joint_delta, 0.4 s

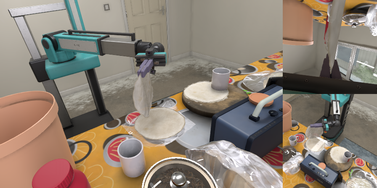R joints -35 85 193 -90 -80 -86, 821 219 1010, 71 -71 -2, 71 71 0, 2. Torso joints 552. Camera 1330 -21 1246, -79 35 -50, 47 87 -12

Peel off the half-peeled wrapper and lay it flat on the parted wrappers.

R497498502497528502499
